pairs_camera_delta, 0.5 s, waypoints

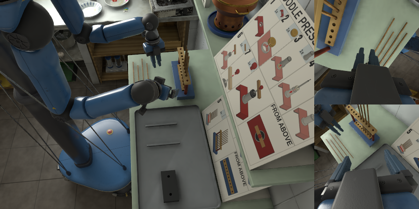R 31 -67 938, 34 -14 93, 89 36 -27, 94. L -3 -207 1182, 12 69 71, -93 32 -16, 17. Base. Camera 978, -2 -56 -83

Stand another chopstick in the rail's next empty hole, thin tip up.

R: position x=+0 y=+0 z=+0 | L: position x=-49 y=+14 z=+49 rotation rx=+31.0 ry=+0.7 rz=+16.8 | base forward=+0 left=+0 turn_left=+0.0
